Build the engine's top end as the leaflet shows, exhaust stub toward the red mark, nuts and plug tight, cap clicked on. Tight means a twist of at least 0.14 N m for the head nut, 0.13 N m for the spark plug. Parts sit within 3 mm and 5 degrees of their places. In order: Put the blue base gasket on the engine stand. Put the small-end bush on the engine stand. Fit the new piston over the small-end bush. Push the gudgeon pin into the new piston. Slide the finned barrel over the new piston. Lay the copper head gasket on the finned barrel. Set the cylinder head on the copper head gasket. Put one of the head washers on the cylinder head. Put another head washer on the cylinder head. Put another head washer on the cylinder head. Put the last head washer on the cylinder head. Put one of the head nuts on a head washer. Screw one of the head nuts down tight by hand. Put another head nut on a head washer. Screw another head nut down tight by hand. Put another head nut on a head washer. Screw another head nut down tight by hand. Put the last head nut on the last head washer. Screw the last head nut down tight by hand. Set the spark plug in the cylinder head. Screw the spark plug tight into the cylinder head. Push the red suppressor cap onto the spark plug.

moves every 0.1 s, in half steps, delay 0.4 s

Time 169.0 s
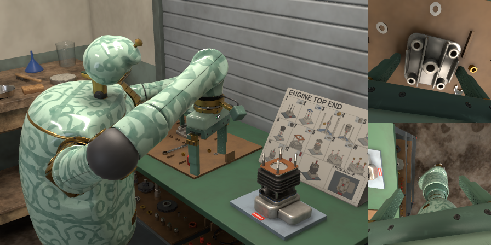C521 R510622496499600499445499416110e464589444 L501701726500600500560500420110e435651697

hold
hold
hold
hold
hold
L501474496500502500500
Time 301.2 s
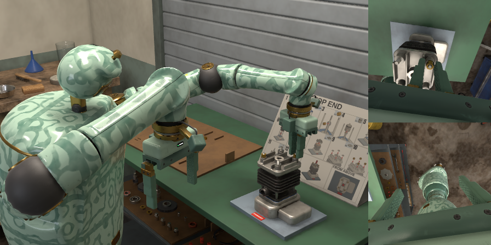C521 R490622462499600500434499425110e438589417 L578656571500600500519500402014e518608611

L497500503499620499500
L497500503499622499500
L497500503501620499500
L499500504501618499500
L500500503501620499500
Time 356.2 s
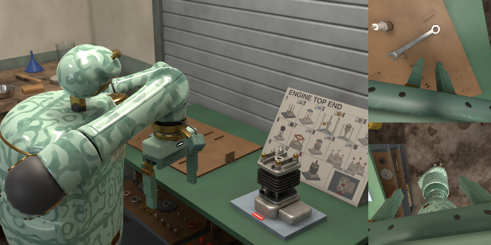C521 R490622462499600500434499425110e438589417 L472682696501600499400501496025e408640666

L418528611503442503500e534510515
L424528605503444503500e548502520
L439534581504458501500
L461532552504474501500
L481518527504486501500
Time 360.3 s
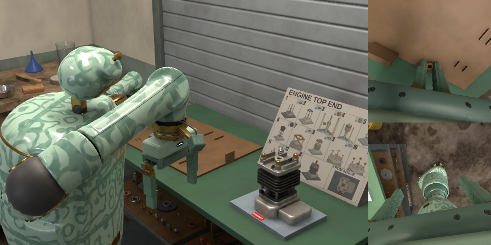C521 R490622463499600499434499425110e438589417 L441700738500600501448500415012e417645669

L584466391496470499500e480458497
L585466389496470499500e500460506
L584466391496470499500e514454512
L584466391496470499500e522446514
L584466391496468499500e534446517
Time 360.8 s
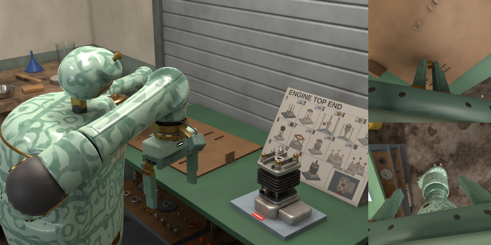C521 R490622462499600499434499425110e438589417 L461689714500600502471502404012e407638666

L585464392497470500500e548450520
L585466392497470500500e562454521
L585466392497470500500e573460521
L586466391497470500500e583464520
L584464394497470500500e592472517
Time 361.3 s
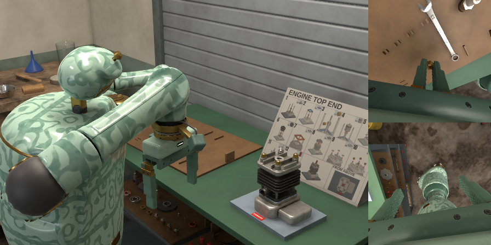C521 R490622462499600499434499425110e438589417 L483680687500600501498501400012e413625670

L582466392497470500500e603482511
L582466392499470499500e612496506
L584466394499470499500
L584464394499470499500
L584466394499470501500
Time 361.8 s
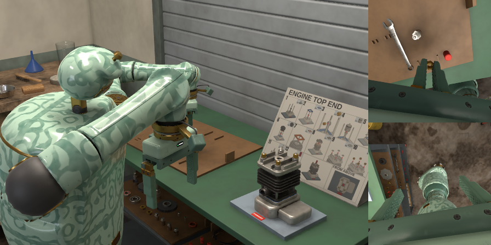C521 R490622462499600499434499425110e438589417 L504672663500600501522501402012e436617674

L582466395499470501500
L584466394499470499500e646572444
L585464392500470497500e635536430
L585462392501470499500e621492421
L585460392501470499500e606460417
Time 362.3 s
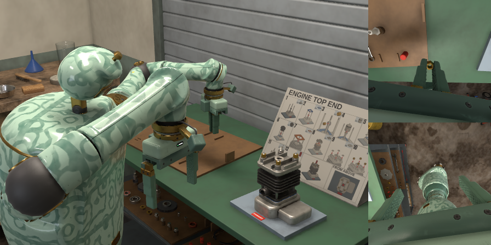C521 R490622462499600499434499425110e438589417 L526663636499600500547501412012e470626671

L584462397501472499500e588444415
L584462397500470497500e576434409
L582464398500470497500e565432401
L581466399500470497500e557438392
L562478423499478496500e541468413
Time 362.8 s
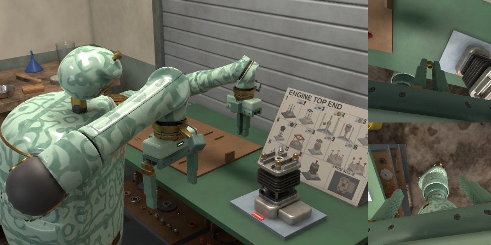C521 R490622462499600499434499425110e438589417 L548655608499600500569501427012e501624650

L543494447499484496500e528488437
L523502478
L509500494
hold
hold
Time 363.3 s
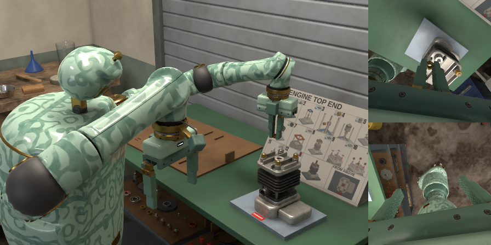C521 R490622462499600499434499425110e438589417 L568648584499600500584501446012e514612627

hold
L500504503
L500506503
L500508503
L499508501
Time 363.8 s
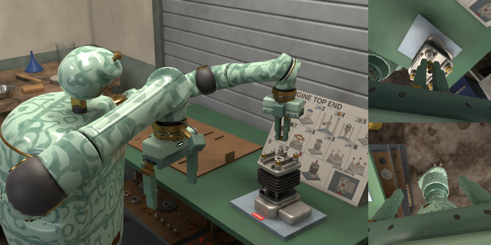C521 R490622462499600500434499425110e438589417 L569648583500600500585500447012e514612626

L499508501
L499508501
L499508501
L499508501
L499508501
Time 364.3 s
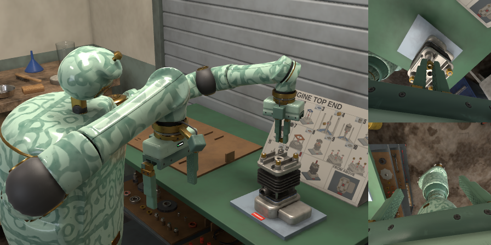C521 R490622462499600500434499425110e438589417 L569650584500600500585500447012e514613627

L499510501
L497510500
L499510499
L500508500
L500508500
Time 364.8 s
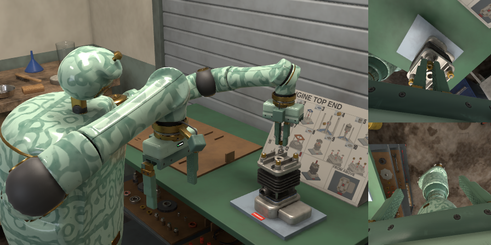C521 R490622462499600500434499425110e438589417 L569653584500600500585500447012e514615627

L499508501
L499508501
hold
hold
L500500503501548499500
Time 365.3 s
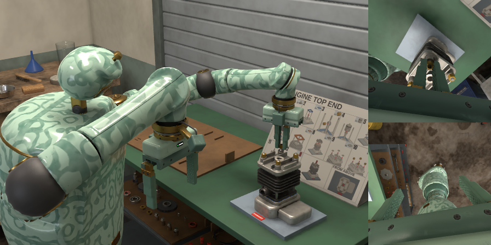C521 R490622462499600500434499425110e438589417 L569655584500600500585500447012e514616628

L500500503501596499500
L500498503500618500500
L500498503500620500500e507534490
L500498503500622497500
L501500504499620499500
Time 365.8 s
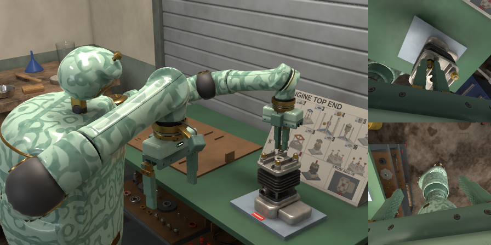C521 R490622462499600500434499425110e438589417 L569656584500600500563500423012e515618628

L501500504500622500500e503508497
L501500504501622499500
L503500503500620497500e501502499
L503500503500622497500e499498501
L503500503500622497500e499498501
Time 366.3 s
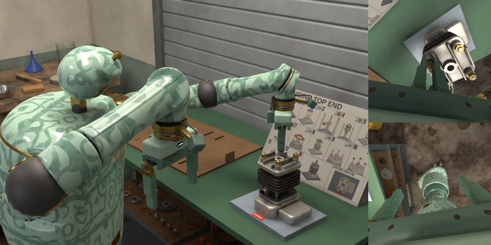C521 R490622462499600500434499425110e438589417 L569656584500600500461500408012e516625626

L501498504501620499500e501496501
L503498503501622499500e500498500
L503498503501620499500e500502497
L503500503500620497500e500502500
L503500503500620497500e501502499
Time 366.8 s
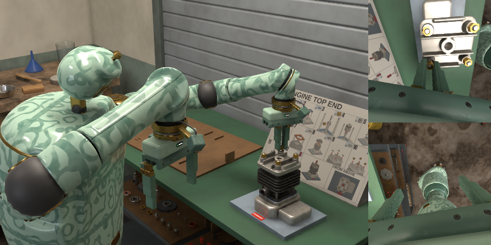C521 R490622462499600500434499425110e438589417 L569656584500600500400500492012e516625626

L503500503500622497500e501498501
L501500501500622497500
L501500501500620497500e501504499
L501500501500622497500e500498500
L501500501500624497500e499494504
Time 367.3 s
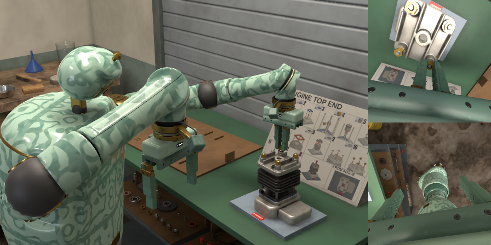C521 R490622462499600500434499425110e438589417 L569656584500600500445500584012e516625626

L501500501501622499500e500498500
L501500501500622500500e500498500
L501500501499614499500
L501500501499572499500
L501498501500530500500
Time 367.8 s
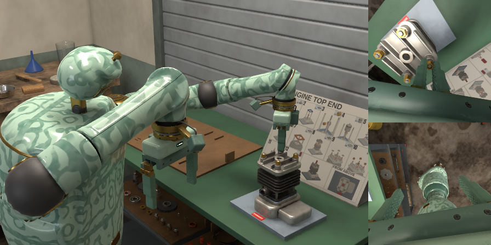C521 R490622462499600500434499425110e438589417 L569656584500600501548500587012e516625626

hold
hold
hold
hold
hold
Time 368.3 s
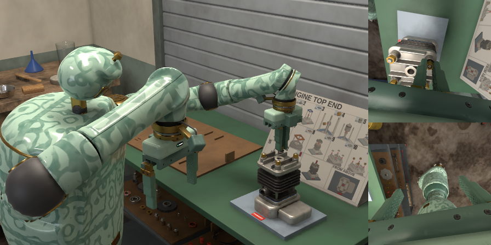C521 R490622462499600500434499425110e438589417 L569656584500600500587500549012e517626625

L500500500500500500500
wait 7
L501500501501450499510
L501498504501402499500
L500498503500378500500
L499498501499380499500
L497498500500380500500
L499498501500380500500
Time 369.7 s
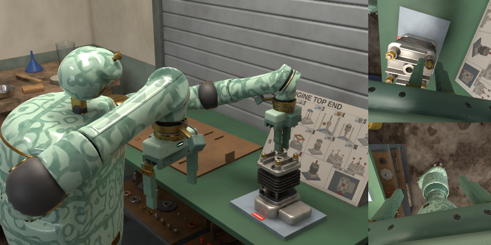C521 R490622462499600500434499425110e438589417 L570656584500600501566499575022e516624626

L500498500500378500500
L499498501500378500500
L497498500500380500500
L499498499500380500500
L499498499500380500500
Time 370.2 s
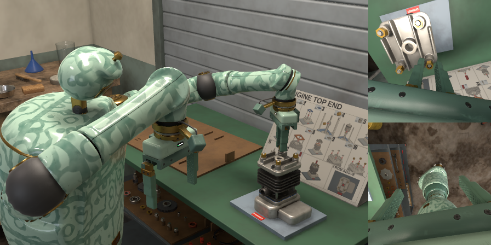C521 R490622462499600500434499425110e438589417 L570656584500600501463500593022e515616628

L500498500500378500500
L499498501500378500500
L499498501500380500500
L499498501500378500500
L500498500500378500500
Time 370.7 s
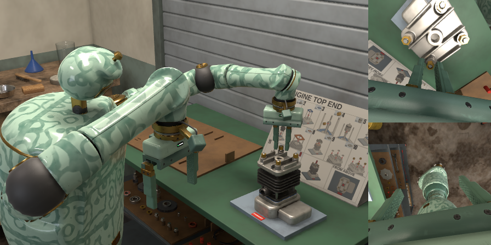C521 R490622462499600499434499425110e438589417 L570656584500600501400500500022e513610628

L499498499499378499500e490464493
L499498499499380499500
L499498501500378500500e496486496
L499498501499380501500e501504501
L500500500499380501500
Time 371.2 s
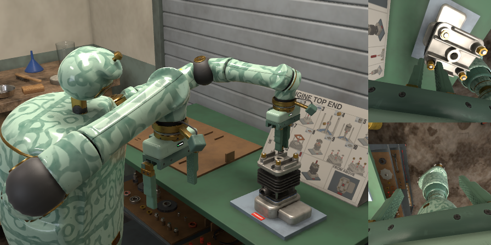C521 R490622462499600499434499425110e438589417 L570656584500600501444501417022e511602626

L499498501500378500500e500500500
L497498500500378500500e500504503
L499500501500386500500e503508503
L500498500500428500500
hold
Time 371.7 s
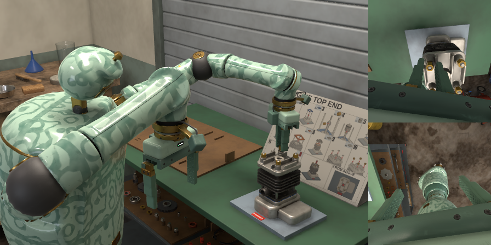C521 R490622462499600499434499425110e438589417 L570656584500600501548500412022e511600626

L499498499500496500500
hold
L499500501500508500478
L499500501499548499500
L500500500499592499500
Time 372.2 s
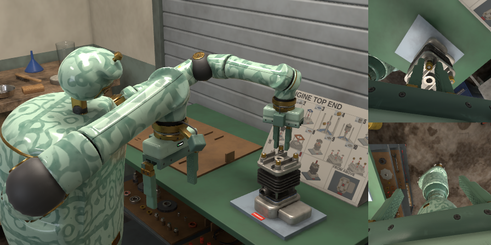C521 R490622462499600500434499425110e438589417 L570656584500600500587500450022e511601626

L500500500500618500500
L500500500500622500500
L499500501500622500500
L499500501500622500500
L499500501500622500500
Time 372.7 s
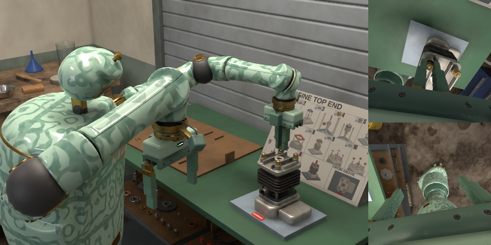C521 R490622462499600500434499425110e438589417 L570656584500600500538500408012e512605627

L497500503500622500500
L497500503499620499500
L499500504500622500500
L499500504500622500500
L500500506501622499500
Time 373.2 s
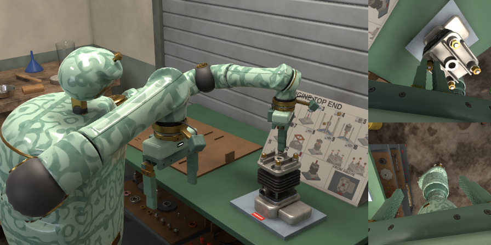C521 R490622462499600500434499425110e438589417 L570656583500600500436500424012e514612628

L500500506501620499500
L500500506501620499500
L503500506500620497500
L503500506499620499500
L503500506500622497500
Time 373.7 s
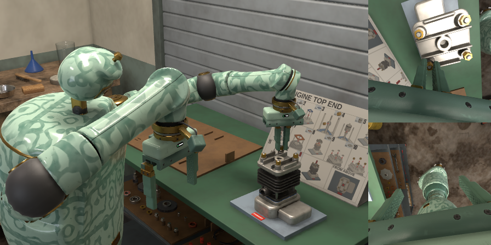C521 R490622462499600500434499425110e438589417 L569656583500600500403500523012e515619627

L504500504500620497500e501514496
L504500504500622497500e500502500
L504500504500620497500e501500499
L504500504500620497500e500496503
L506500503500622497500e500498500
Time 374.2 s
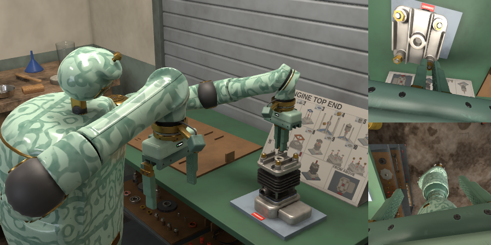C521 R490622462499600500434499425110e438589417 L569656584500600500464500593012e516625626

L504500501500620497500e500498500
L504500501500612497500
L504500501500572497500
L503500500499528499500
hold
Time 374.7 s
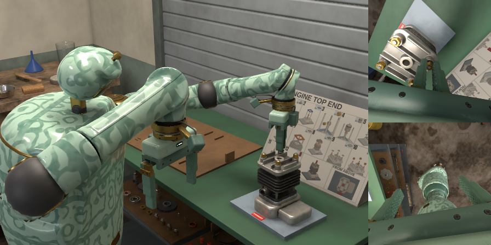C521 R490622462499600500434499425110e438589417 L569656584500600500566500575012e516625626

L503500500501500499500
hold
hold
L500500500500500500500
hold
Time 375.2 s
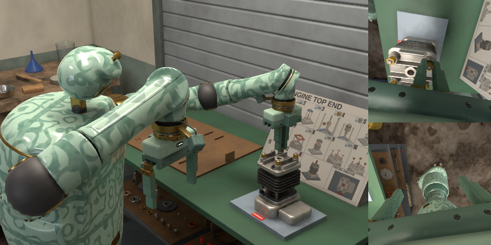C521 R490622462499600500434499425110e438589417 L569656584500600501587500549012e516626626

hold
hold
L500500500500500500500
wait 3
L500500500500490500510
L500500500500448500500
L503500500500404500500
L501498499500382500500
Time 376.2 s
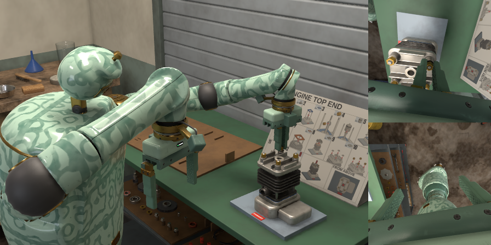C521 R490622462499600500434499425110e438589417 L569656584500600500588500548012e516626626

L500498500500378500500
L499498501500380500500
L499498501500380500500
L499498501500378500500
L500498500500378500500
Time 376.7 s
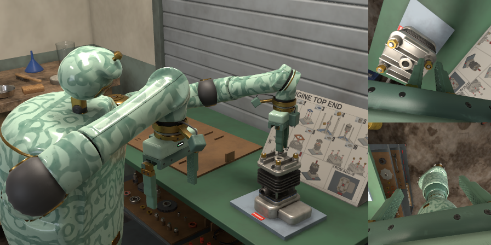C521 R490622462499600500434499425110e438589417 L570656584500600500528500596022e515621627

L499498499500378500500
L499498499500380500500
L497498500500378500500
L499498501500378500500
L500498500500378500500
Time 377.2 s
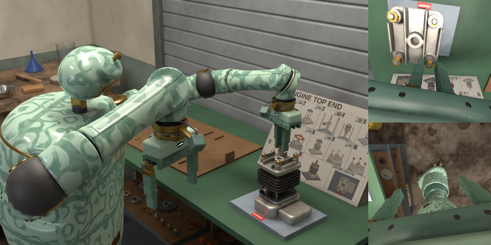C521 R490622462499600499434499425110e438589417 L570656584500600500436500577022e514614628

L500498500500378500500
L499498501499378501500
L497498500499380501500e492468494
L500498500500378500500
L500498500500380500500
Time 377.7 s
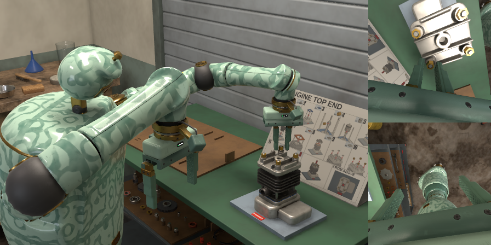C521 R490622462499600499434499425110e438589417 L570656584501600501402501478022e512607628

L499498501500378500500e496484496
L499498501500380500500e499500501
L497500500500380500500
L500500500500380500500e499498499
L499496499500378500500e500500500
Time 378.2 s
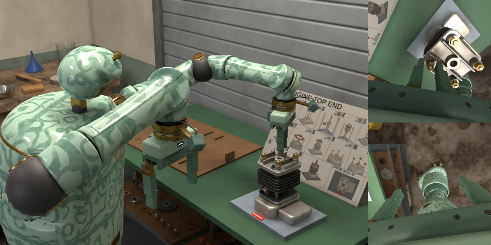C521 R490622462499600500434499425110e438589417 L570656584500600501474501403022e511600626

L497498500500386500500
L499500501499428499500e499500504
L500500500499472499500
L500500500500496500500
hold
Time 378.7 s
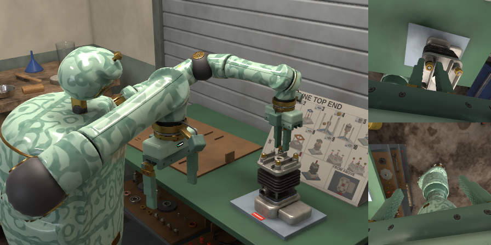C521 R490622462499600500434499425110e438589417 L570656584500600501573500432022e511600626

hold
L499498501500548500478
L499498501500598500500
L500500500500620500500
L499500501500622500500
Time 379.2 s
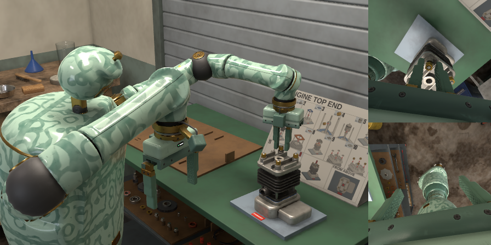C521 R490622462499600500434499425110e438589417 L570656584500600501587500450022e511600626

L499500501500622500500
L499500501500622500500
L499500501500620500500
L500500503500620500500
L500500503500622500500
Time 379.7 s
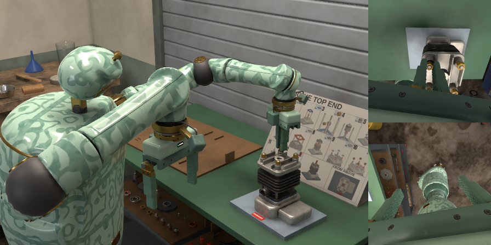C521 R490622462499600500434499425110e438589417 L570656584500600501516501401012e513607627

L499500504500622500500
L499500504500620500500
L500500506500620500500
L501500504500622500500
L501500504500622500500
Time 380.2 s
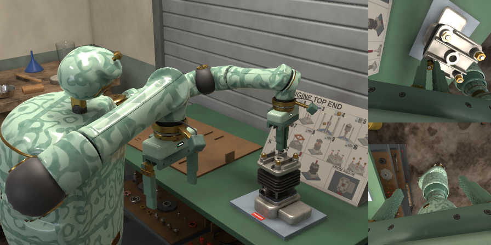C521 R490622462499600500434499425110e438589417 L569656583500600500420500440012e514615628

L501500504500622497500
L503500506500620497500
L503500506500622497500
L503500506500620497500e503516497
L504500504500622497500e500504500
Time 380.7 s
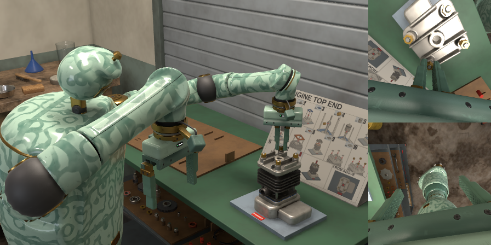C521 R490622462499600500434499425110e438589417 L569656583500600500409499543012e516622627

L504500504500620497500e500500500
L504500504500620497500e500502500
L503500503500620497500e500502503
L503500503500622497500e501500501
L503500503500612497500e501498501
